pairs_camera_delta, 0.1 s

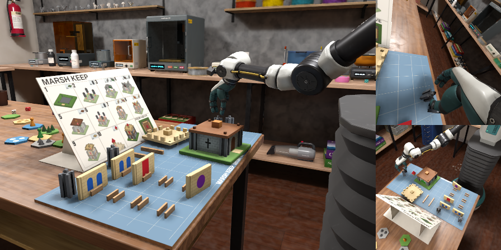R 125 -59 1169, 0 96 27, -41 -24 88, 39, tips 15 20 125, 24 74 125, 6 74 125, -10 40 66, -22 39 60. Base. Camera 357, 0 -96 -27

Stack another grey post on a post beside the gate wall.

position x=+0 y=+3 z=+1 rotation rx=+0.2 ry=+0.0 rz=+0.1 grip=-1 thumb thumb_x=+0 thumb_y=+0 thumb_z=+0 middle middle_x=+0 middle_y=+0 middle_z=+0 ring ring_x=+0 ring_y=+0 ring_z=+0 little little_x=+0 little_y=+0 little_z=+0 | base forward=+0 left=+0 turn_left=+0.0
